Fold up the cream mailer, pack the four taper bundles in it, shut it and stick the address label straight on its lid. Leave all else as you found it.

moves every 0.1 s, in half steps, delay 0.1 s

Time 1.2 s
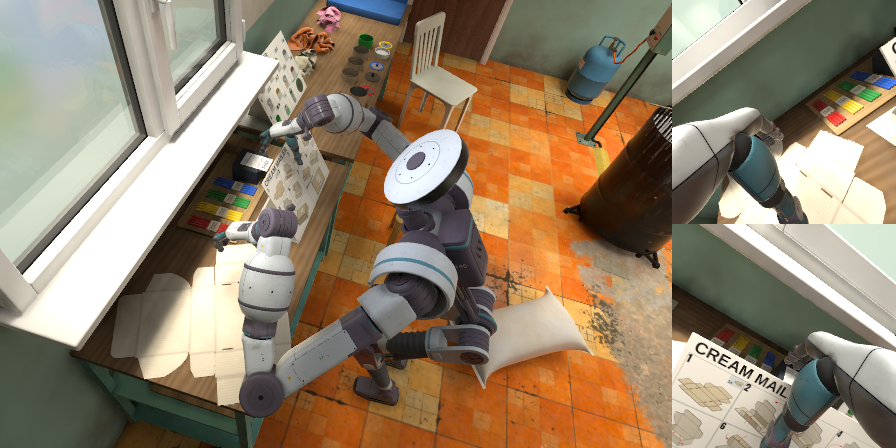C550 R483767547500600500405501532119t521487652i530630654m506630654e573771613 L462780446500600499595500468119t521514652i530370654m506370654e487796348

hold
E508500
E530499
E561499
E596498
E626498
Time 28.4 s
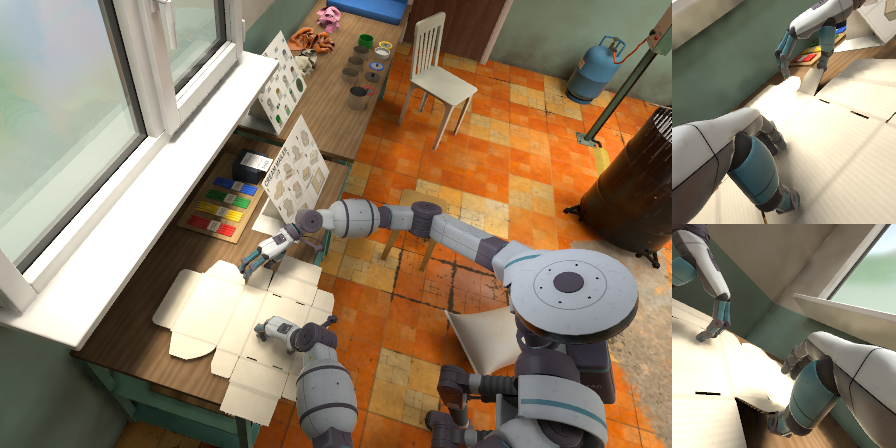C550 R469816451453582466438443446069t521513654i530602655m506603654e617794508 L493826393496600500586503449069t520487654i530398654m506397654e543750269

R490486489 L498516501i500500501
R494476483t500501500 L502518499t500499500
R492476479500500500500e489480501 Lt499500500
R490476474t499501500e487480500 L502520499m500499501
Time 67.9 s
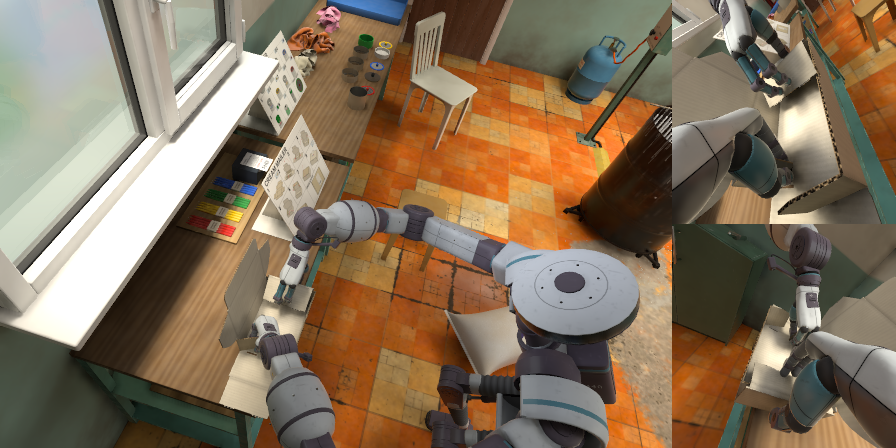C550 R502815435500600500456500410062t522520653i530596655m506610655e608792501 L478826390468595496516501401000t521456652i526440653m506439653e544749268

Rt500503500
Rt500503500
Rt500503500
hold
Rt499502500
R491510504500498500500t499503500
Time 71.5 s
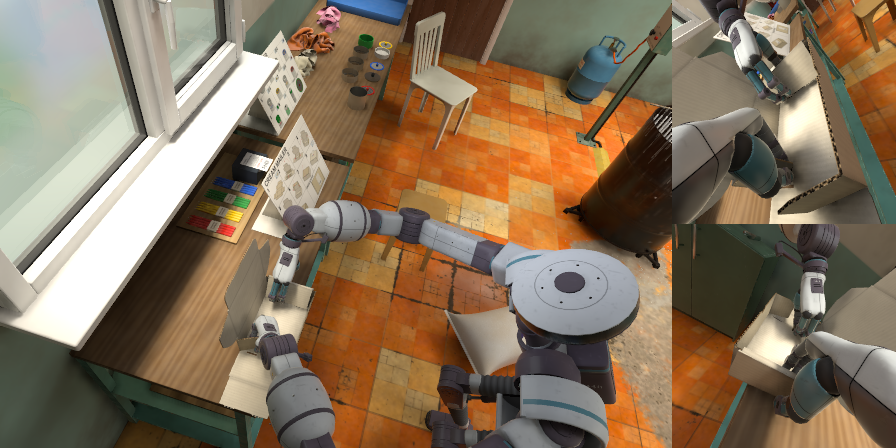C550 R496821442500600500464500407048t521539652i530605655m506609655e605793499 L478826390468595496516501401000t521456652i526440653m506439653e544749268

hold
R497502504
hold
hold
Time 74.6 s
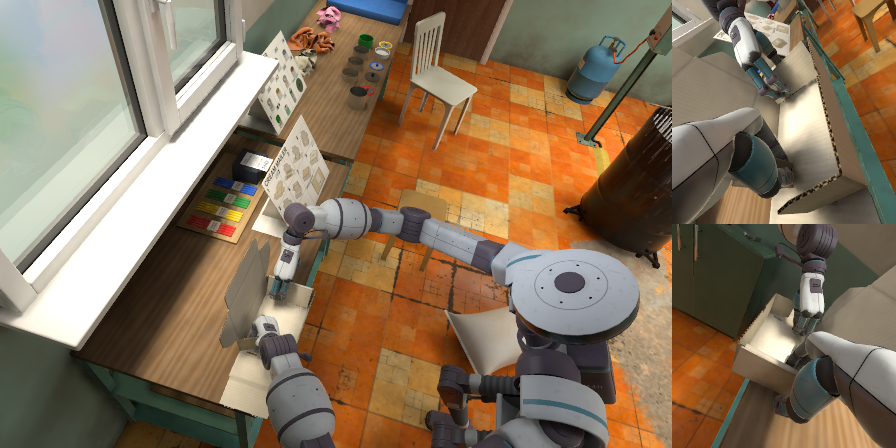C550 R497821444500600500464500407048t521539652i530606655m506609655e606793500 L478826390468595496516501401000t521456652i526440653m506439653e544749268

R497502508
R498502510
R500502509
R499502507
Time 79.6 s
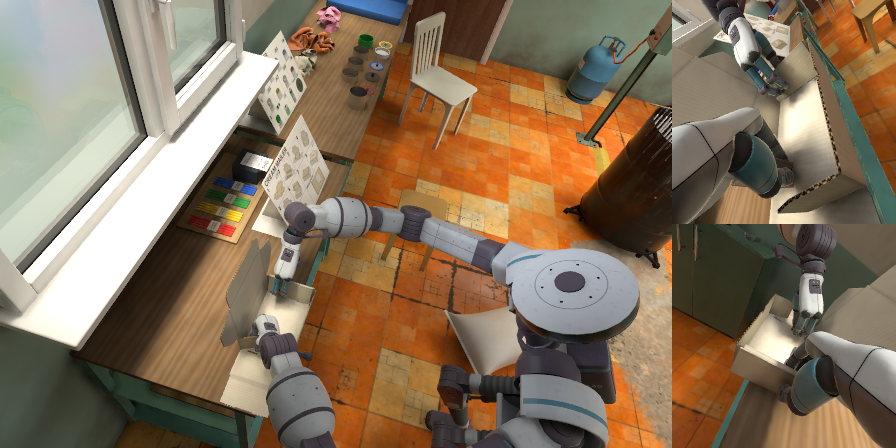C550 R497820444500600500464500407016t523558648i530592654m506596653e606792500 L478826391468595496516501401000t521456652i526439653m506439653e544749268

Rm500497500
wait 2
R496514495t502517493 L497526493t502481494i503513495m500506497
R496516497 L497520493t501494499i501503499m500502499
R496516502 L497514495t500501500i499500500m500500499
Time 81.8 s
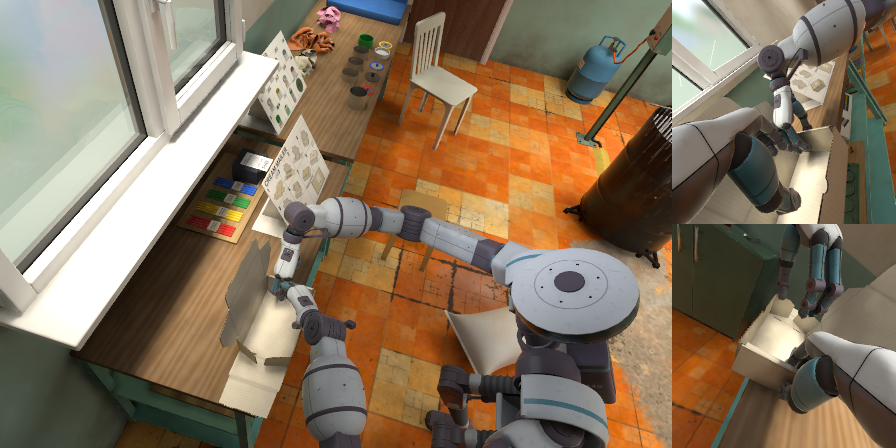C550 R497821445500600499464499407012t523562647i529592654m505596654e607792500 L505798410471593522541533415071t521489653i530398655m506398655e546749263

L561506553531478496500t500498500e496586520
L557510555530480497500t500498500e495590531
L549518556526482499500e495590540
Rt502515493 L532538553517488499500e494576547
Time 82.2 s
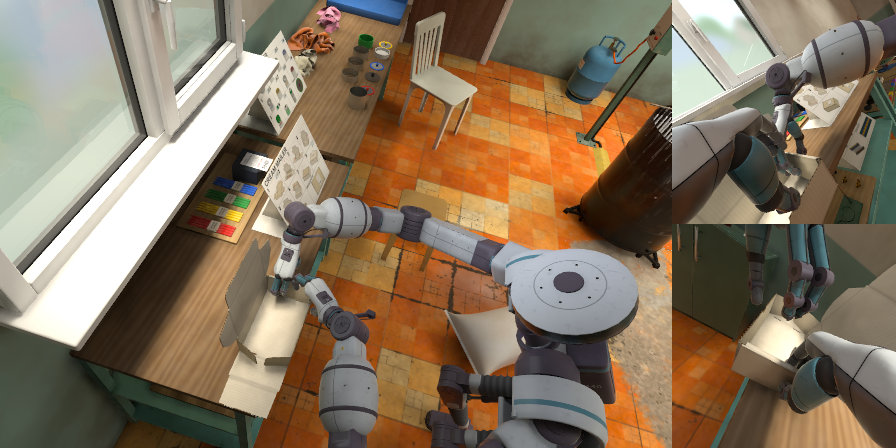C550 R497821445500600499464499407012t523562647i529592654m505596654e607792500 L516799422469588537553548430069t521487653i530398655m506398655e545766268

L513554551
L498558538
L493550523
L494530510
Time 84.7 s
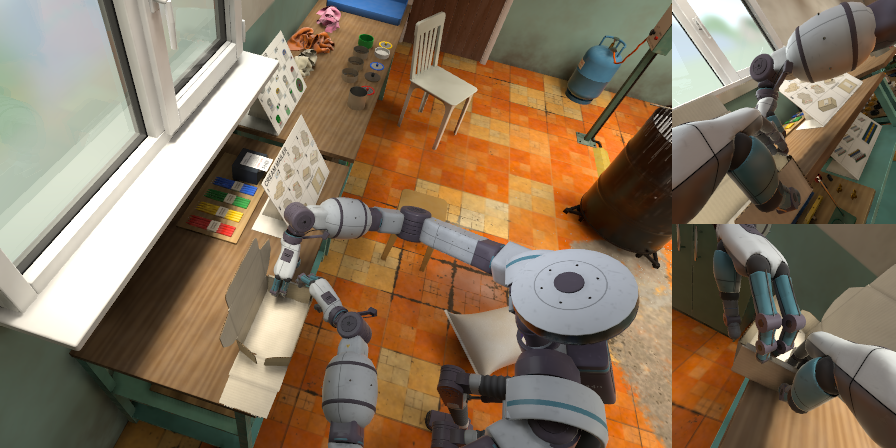C550 R497821445500600499464499407015t522559648i530593655m506596654e607792500 L518813430467586540554552433070t521487653i530398655m506396654e546780275

Rm500499500 L496522502
L496524502m500503501
Ri500496500 L496528502
L495530503m500505502
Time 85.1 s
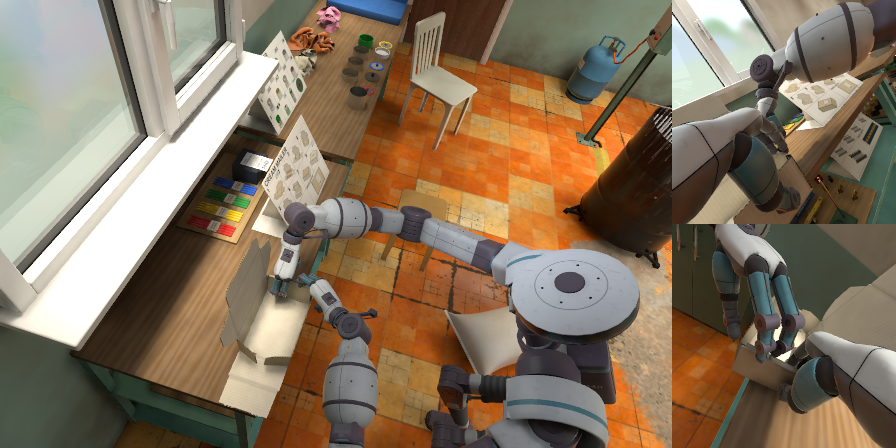C550 R497821445500600500464500407015t522559649i530593654m506596654e607792500 L518813430466585540553553434071t521487653i530398655m506394653e546781275

Rt501502499 L495532503m500506502
L493532503m500508502
L493534503m499509502
Lm499510502
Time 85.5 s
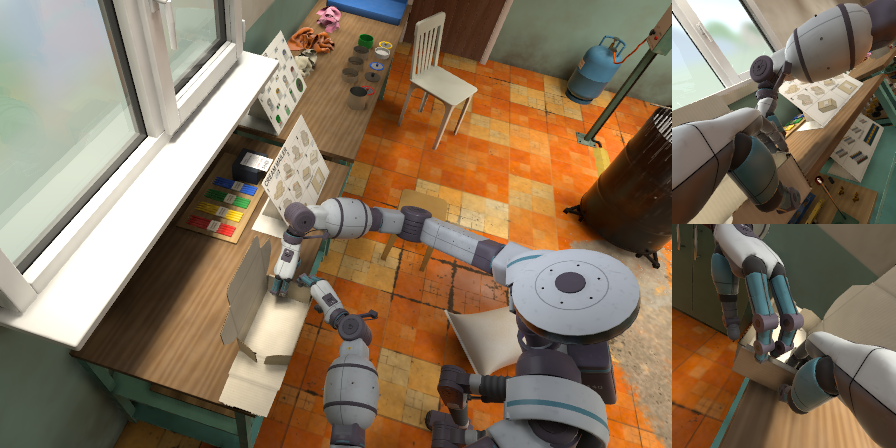C550 R497821445500600500464500407016t522559649i529593654m506596654e607792500 L518814430465584541552554434071t522487653i530398655m506393654e546782275

Lm499511502
hold
Rt502504499 Li500501500m499506501
Rt503513495i500490499m500497500 L493516503t500496500i500504500m500502500
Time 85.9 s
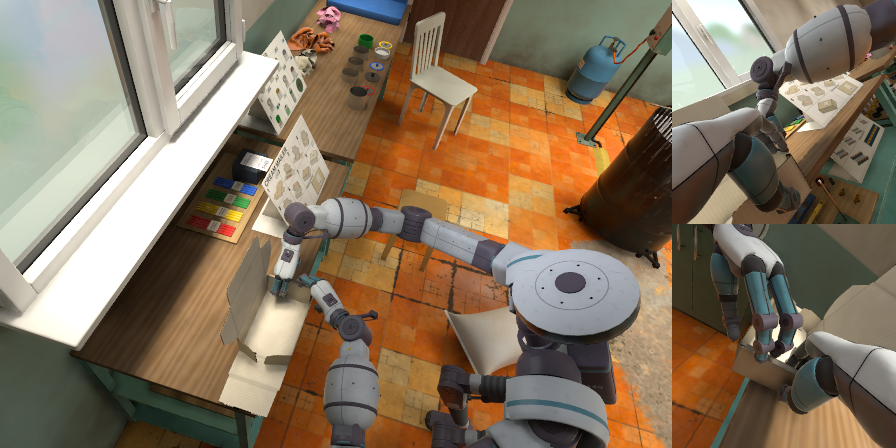C550 R497821445500600500464500407016t522559649i529593654m506596654e607792500 L518813430465584542552555434071t522487653i530398655m506393655e547782275

Rt504520490i500485497m500494499 L493494503i500503500
Ri500485497m500494499 L486462493t500494500i500503500m500503500e484444499
Rt504519490i500485497m500494499 L481430478e487426482
Rt503517491 L469424459491500491500t500494500i500504500m500503500e492410469
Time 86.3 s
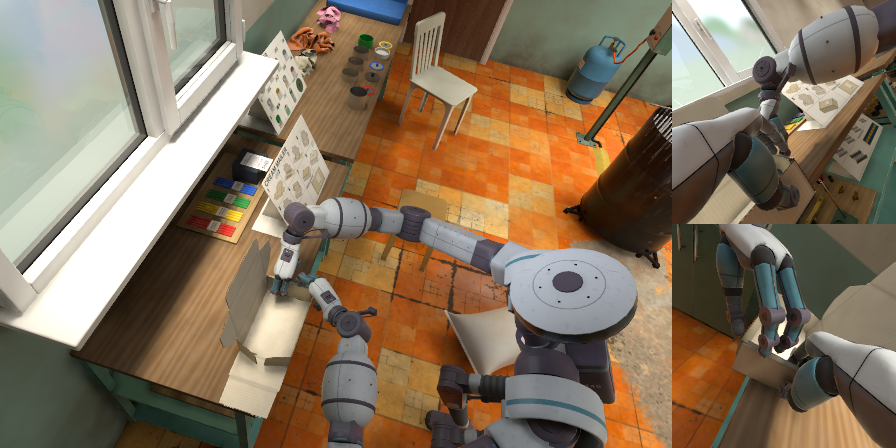C550 R497822445500600499464499407008t523564647i530590654m506593654e607792500 L516807429468586539554551433062t522481653i530402655m506396654e545774274

R499504498 L456444450482500486500t500502500i500501500m500500501
L440470449475500481500t500502500m500503500
L429490450471502476500m500505500
R500502500 L425498449467502473500i500499500e492412506
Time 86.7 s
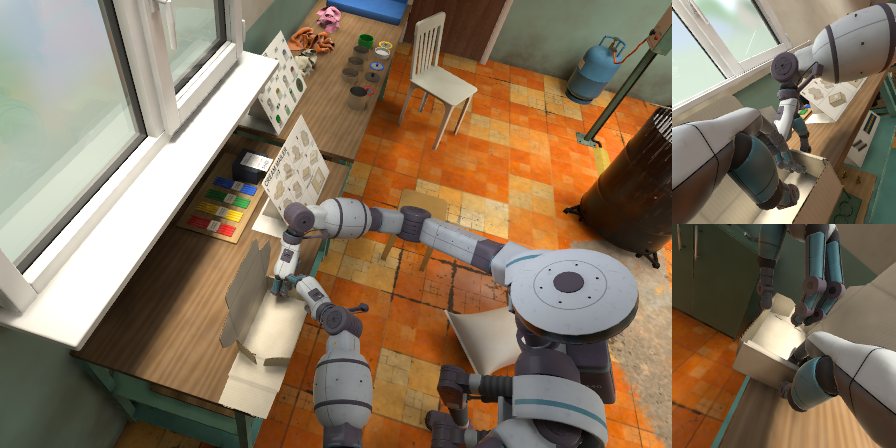C550 R497822445500600500464500407007t523564647i530589654m506593654e607792500 L506800417478594526559534427060t522482653i530403655m506399655e544756269

L424500448467500472500e492420511
L427500449467500473500e491436522
Rt504518491 L429502450467500473500
L448526465475500481500
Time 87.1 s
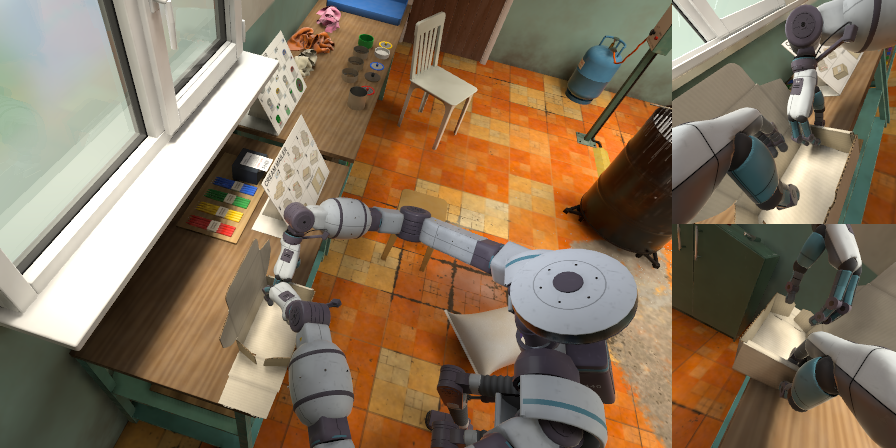C550 R497821445500600500464500407007t523564647i530590654m506593654e607792500 L491800405497600504563505422059t522482653i530402655m506402655e542743272

L474564483
Ri500485497m500494499 L494594496e496536506
R499502498 L499598498e498538505
L500584500500500500500
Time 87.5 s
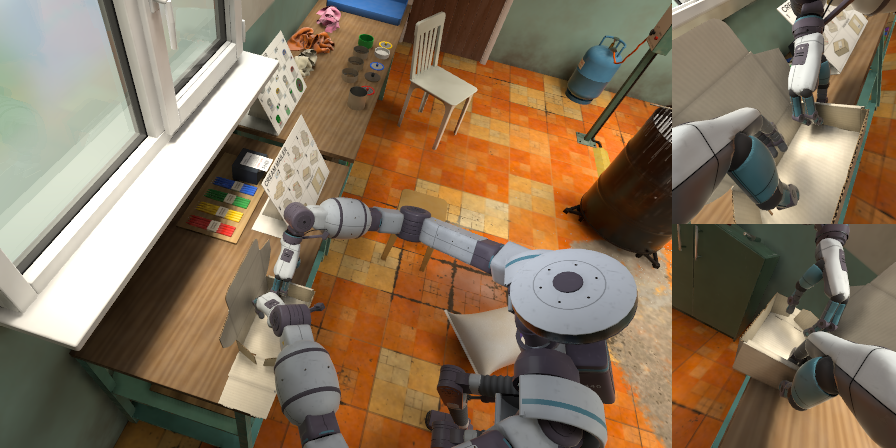C550 R497821445500600500464500407007t524564647i530590654m506593654e607792500 L488815402501600499563498422059t522482653i530402655m506402655e541749275

L500566500
R500502500 L500548500
Rt503518490i499484497 L500534500
L500520500
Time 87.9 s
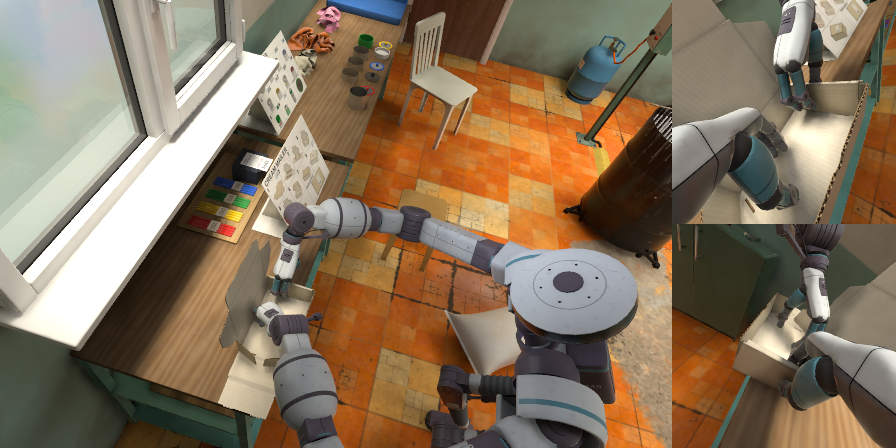C550 R497821445500600500464500407006t524564647i530590654m506593654e607792500 L488826403501600499563498422059t522482653i530402655m506402655e541754276

L500514500
L502514499
L502516499
L501518497m500499500
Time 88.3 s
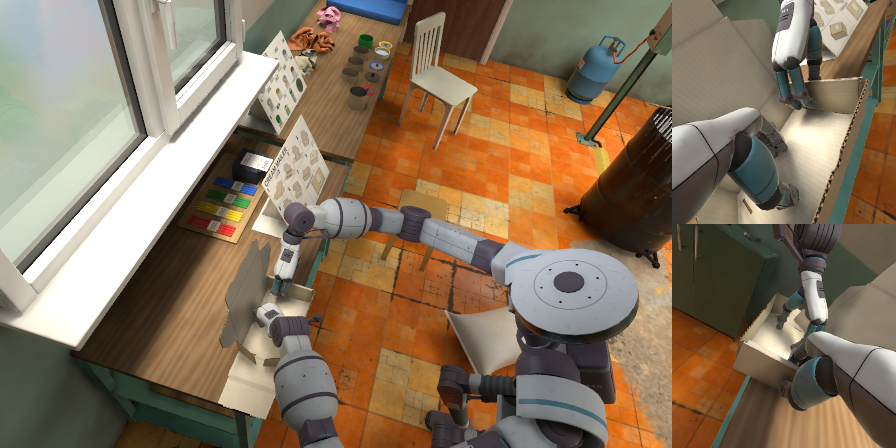C550 R497821445500600500464500407006t523565647i530589655m506593654e607792500 L488826403500600500563500422059t522482653i530403654m506403654e541755275

Rt504519490 L501522497i499499500
hold
Li499498500m500498501
hold
Lt500501500
Rt504520489m500493499
Lm501498501
R498500501
hold
Li500498501
R498498501 Lm500498502
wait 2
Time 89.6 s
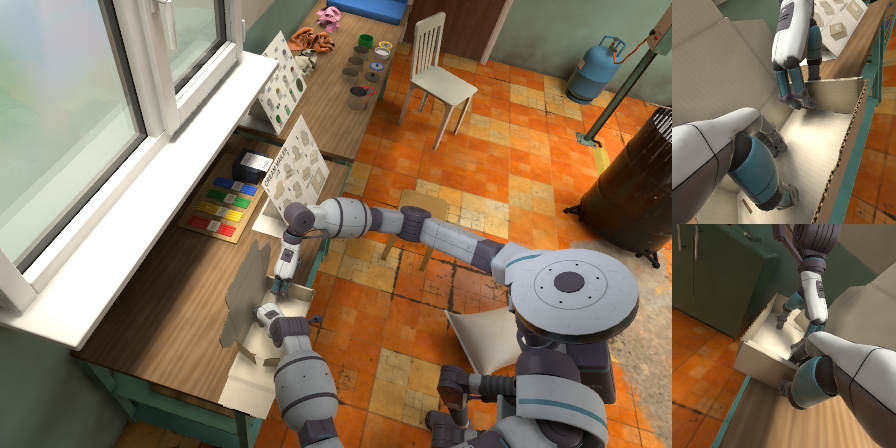C550 R497821445500600500464500407006t523565647i530590655m506593655e607792500 L488826403500600500563500422059t521482653i530403655m506403654e541755275

R498496501 Li500497500m500497501
hold
hold
Rt505521488i500483496
Li500497500m500496501
hold
Li500496501
Lt499501501m500496502
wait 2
R498500501 L500518500t499506500i500492500m500492501
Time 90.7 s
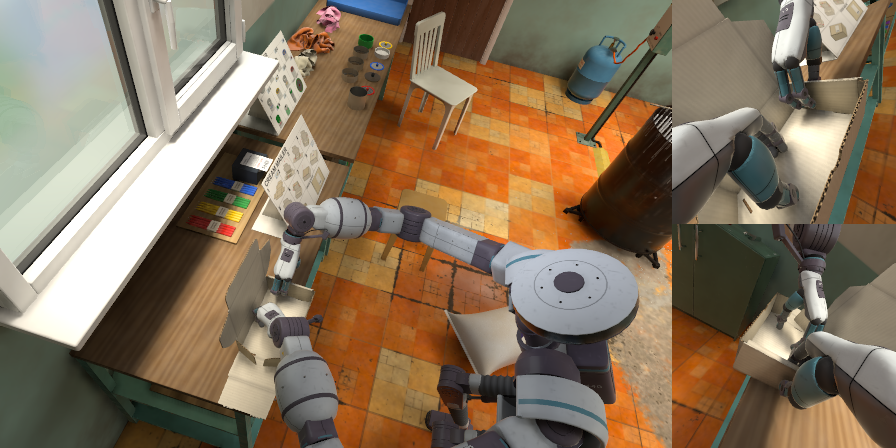C550 R497821445500600500464500407006t524565647i530590655m506593655e606792500 L488826403500600500563500422059t521481654i530403655m506402655e541755275

R498506501 L500512500t499508500i500490500m499491501
R498510501 L500504500t499508500i500490500m499490501e496488506
R498514501 L500498500t500503500i500492500m500491501e497486504
R498516501 L498480501t501499499i500499499
L498458501i500504499m500496500
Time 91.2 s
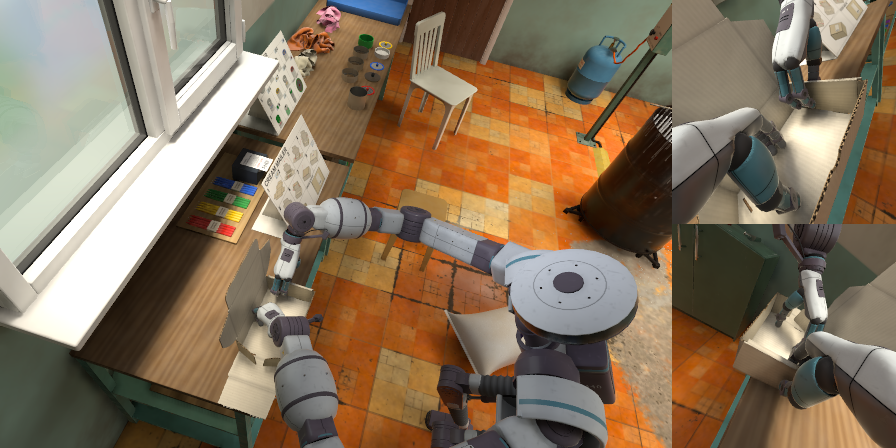C550 R497821445500600499464499407005t524566647i530589655m506592655e607793500 L488826403501600499563499422076t521489654i530392655m506393655e541753275

R498514501 L500436500i500505500m500503500
L506426499t500499500i500504500m500505499
L513410500m500505499e502454495
L521398501m500503499e504444494
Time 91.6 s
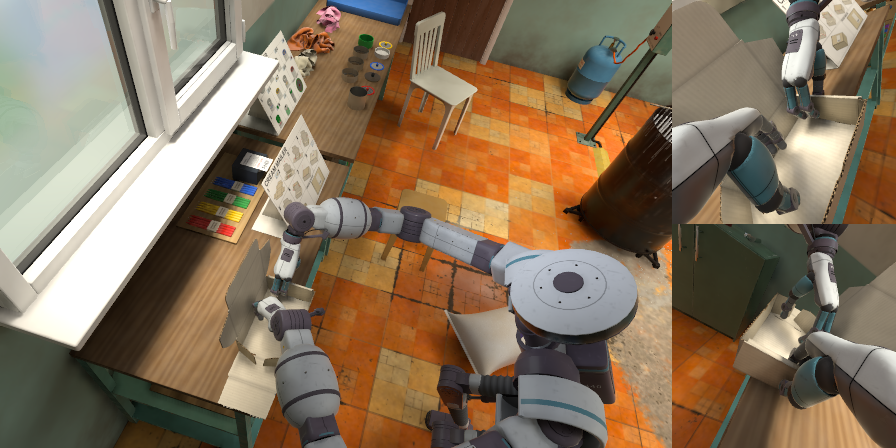C550 R497822445500600499464499407005t524566647i530589655m506592655e607793500 L489812402501600499563499422070t521487653i530397655m506395655e541747274

L534418510505500506500
L548454526518500514500
L562490537525500519500
L566500541531500523500
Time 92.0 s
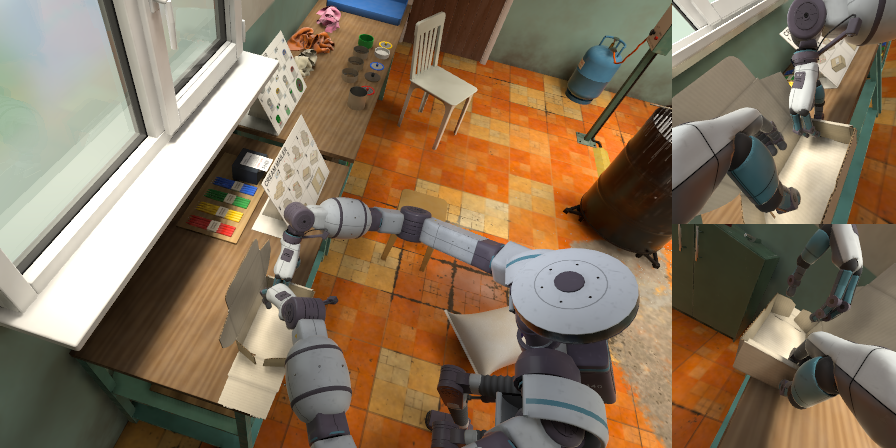C550 R497822445500600499464499407005t524566647i530589655m506592655e607792500 L497798406494600507563509423069t521486653i530398654m506397654e543744270

L569506547532500525500
L569508547534500524500
L567510548534500524500e505578497
L564514547531500523500
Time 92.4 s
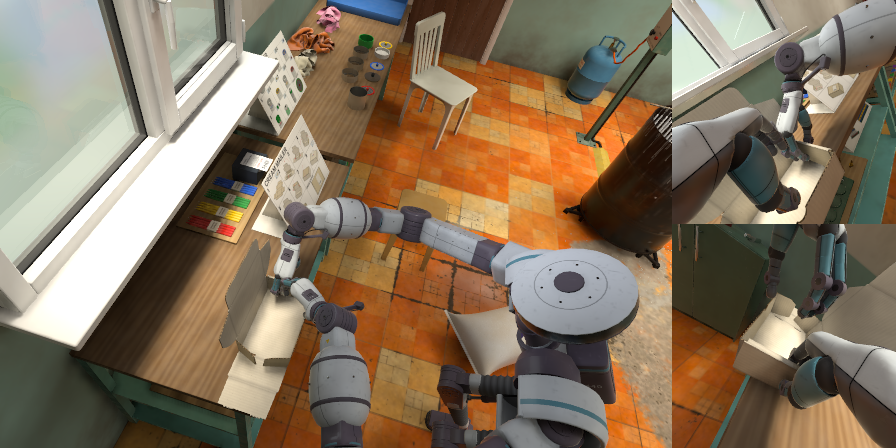C550 R497822445500600499464499407005t524566647i530589655m506592655e607793500 L510798417477594527559535428068t521486653i530398654m506397654e544756267

L549530552523502516500
L524552555
L503562547504500503500
L496558533e497538530
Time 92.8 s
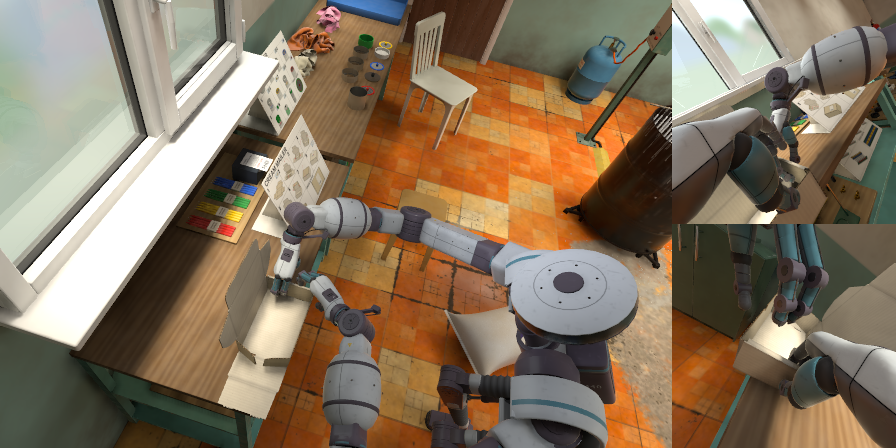C550 R497822445500600499464499407005t524566647i530589655m506592655e607793500 L518804428469587539554549432068t521486653i530398654m506397654e544771274

L494538516
hold
hold
hold
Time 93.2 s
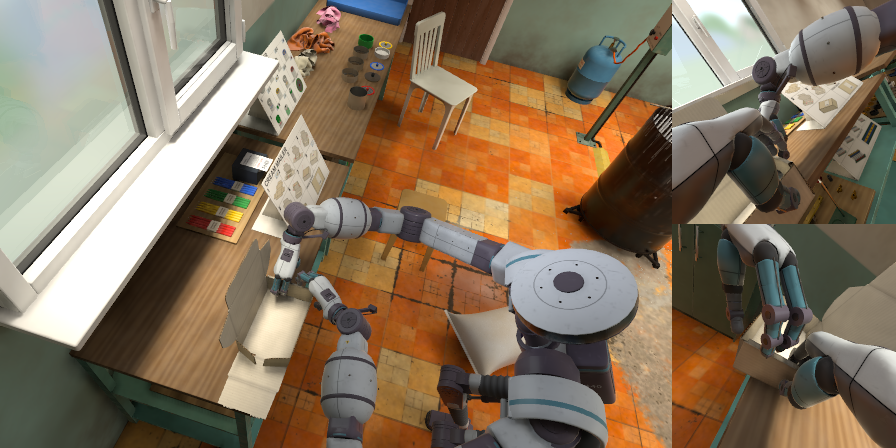C550 R497822445500600499464499407005t524566647i530589655m506592655e607793500 L517810431468587539554550433068t521486653i530398654m506397654e543773276

L498508501
Rt502514492i499487498m499495499 L498514501
Rt501510495i500489498m499496499 L498516501
Rt501507497i500491499m499497500 L498514501
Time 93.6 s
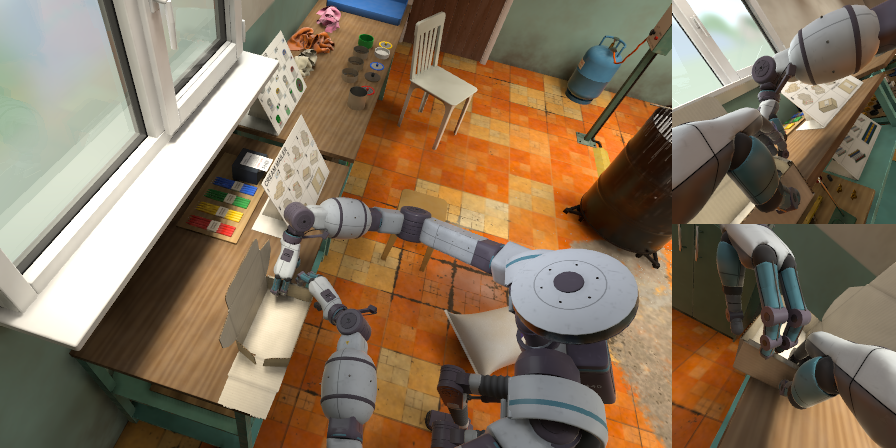C550 R497822445500600499464499407005t524566647i530590655m506592655e607793500 L517811431468587539554550433068t521486653i530398654m506397654e544775276

Rt501505498i500492499m500498500 L498512501
Rt500504499 L498510501
Rt500503499i499493499 L498514501
Rm500498499 L498516501
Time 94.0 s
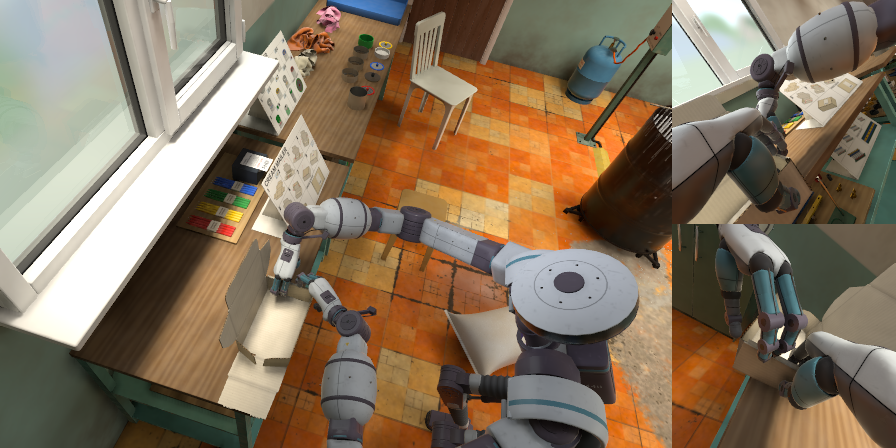C550 R497821445500600499464499407007t523564649i531590655m505593655e607793500 L517813431468586539554551433069t521486653i530398654m506396654e544776276

Ri500494499m500499499 L498518501m500502501
Rt500503498 L496520502
Ri500494499 L496522502
Rt500503499 L496524502m500504501
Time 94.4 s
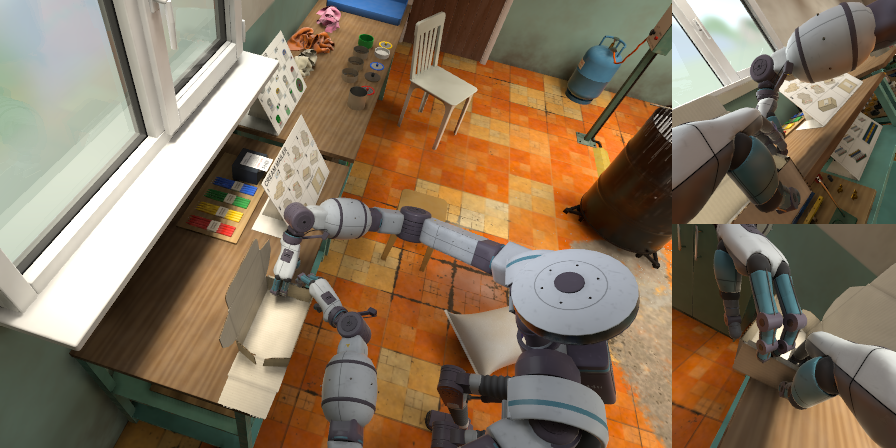C550 R497822445500600499464499407008t523563648i530589655m505593654e607793500 L517813431467585540553552433070t521486653i530398654m506395654e545777276

L496526502m500505502
Ri500495499 L495530503
Rm500499500 L495532503m500507502
L493534503
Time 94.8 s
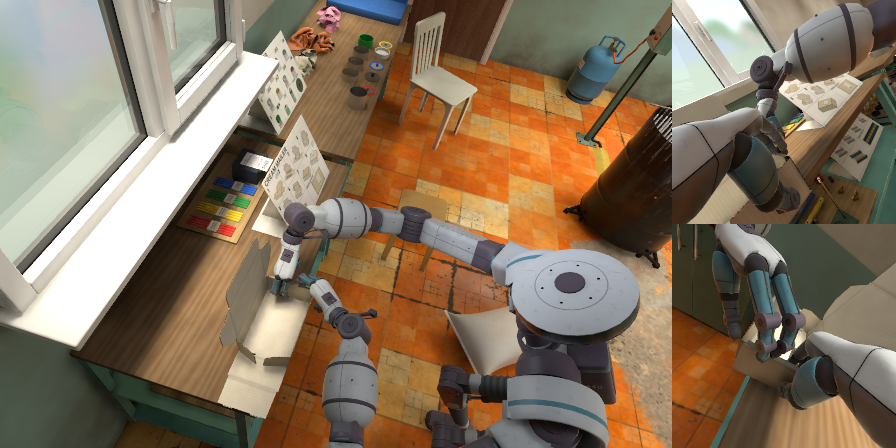C550 R497822445500600499464499407009t523562649i530589655m505593654e607793500 L518813431466585541552553434070t521486653i530398654m506394654e545779275

Lm500509501
Lm500510501
Lm500511501
Rt501503499 Lm500512501
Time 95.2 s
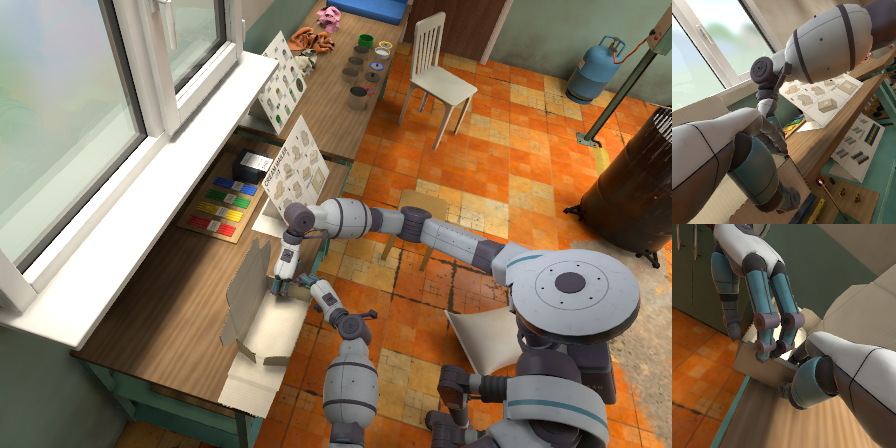C550 R497822445500600500464499407009t523562649i530589655m505593654e607793500 L518814431465584541552554434070t521486653i530398654m506394654e545780275

L493530503
L493520503m500513501
L495508503m500513501e490472507
L495496503m500513500
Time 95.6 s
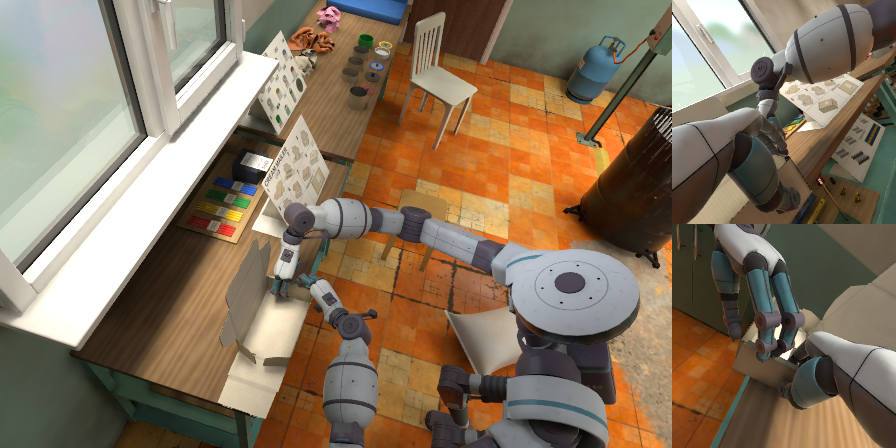C550 R497822445500600499464499407009t523562649i530589655m505593654e607793500 L518813431465584541552554434069t521486653i530398654m506397655e545778275

L495490503
L496494500
L495500498
L497506499m500501499
